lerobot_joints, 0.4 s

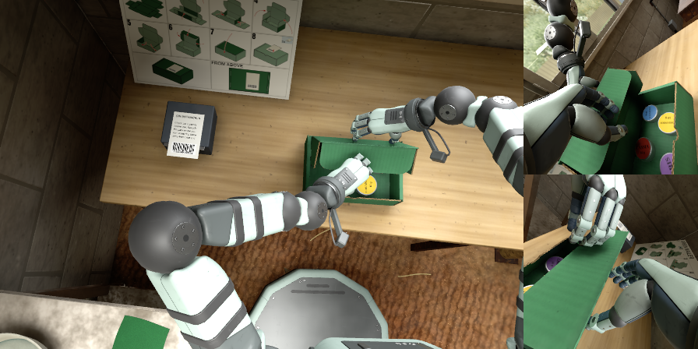R joints 125 -5 0 75 -49 -32 -44, 543 -29 166, -6 1 -100, 13 99 0, 69, tips 11 -2 104, 18 80 105, 4 80 105, -10 81 102. L joints 131 29 35 131 -1 27 -58, 450 17 176, 24 -25 -94, -63 70 -34, 20, tips 12 -23 105, 18 -56 105, 4 -56 106, -11 -56 101. Torso joints 682. Base. Camera 252 225 1040, 22 -1 -97, 2 -100 1
{"right_j1.pos": 124.7, "right_j2.pos": -4.6, "right_j3.pos": -0.4, "right_j4.pos": 75.0, "right_j5.pos": -49.3, "right_j6.pos": -32.2, "right_j7.pos": -43.9, "right_grip.pos": 86, "right_thumb_x.pos": 10.8, "right_thumb_y.pos": -2.0, "right_thumb_z.pos": 104.1, "right_index_x.pos": 18.0, "right_index_y.pos": 80.0, "right_index_z.pos": 105.1, "right_middle_x.pos": 3.6, "right_middle_y.pos": 80.1, "right_middle_z.pos": 104.9, "right_ring_x.pos": -10.3, "right_ring_y.pos": 80.9, "right_ring_z.pos": 101.9, "left_j1.pos": 131.2, "left_j2.pos": 28.9, "left_j3.pos": 35.2, "left_j4.pos": 131.0, "left_j5.pos": -1.0, "left_j6.pos": 27.4, "left_j7.pos": -58.2, "left_grip.pos": 25, "left_thumb_x.pos": 12.1, "left_thumb_y.pos": -22.8, "left_thumb_z.pos": 104.7, "left_index_x.pos": 18.0, "left_index_y.pos": -55.7, "left_index_z.pos": 104.8, "left_middle_x.pos": 3.8, "left_middle_y.pos": -56.0, "left_middle_z.pos": 105.6, "left_ring_x.pos": -10.6, "left_ring_y.pos": -55.8, "left_ring_z.pos": 101.3, "t1.pos": 681.6, "forward.pos": 0.0, "left.pos": 0.0, "turn_left.pos": 0.0}

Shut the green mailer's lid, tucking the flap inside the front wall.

{"right_j1.pos": 125.3, "right_j2.pos": -6.9, "right_j3.pos": -2.4, "right_j4.pos": 80.5, "right_j5.pos": -48.2, "right_j6.pos": -26.0, "right_j7.pos": -48.1, "right_grip.pos": 86, "right_thumb_x.pos": 15.0, "right_thumb_y.pos": -1.3, "right_thumb_z.pos": 105.0, "right_index_x.pos": 18.0, "right_index_y.pos": 79.6, "right_index_z.pos": 105.0, "right_middle_x.pos": 3.3, "right_middle_y.pos": 79.8, "right_middle_z.pos": 104.9, "right_ring_x.pos": -10.3, "right_ring_y.pos": 81.3, "right_ring_z.pos": 101.9, "left_j1.pos": 126.6, "left_j2.pos": 29.1, "left_j3.pos": 34.1, "left_j4.pos": 133.8, "left_j5.pos": -4.4, "left_j6.pos": 33.0, "left_j7.pos": -63.2, "left_grip.pos": 25, "left_thumb_x.pos": 11.5, "left_thumb_y.pos": -22.3, "left_thumb_z.pos": 105.5, "left_index_x.pos": 17.9, "left_index_y.pos": -55.7, "left_index_z.pos": 104.8, "left_middle_x.pos": 3.8, "left_middle_y.pos": -55.9, "left_middle_z.pos": 105.7, "left_ring_x.pos": -10.6, "left_ring_y.pos": -56.0, "left_ring_z.pos": 101.5, "t1.pos": 681.5, "forward.pos": 0.0, "left.pos": 0.0, "turn_left.pos": 0.0}
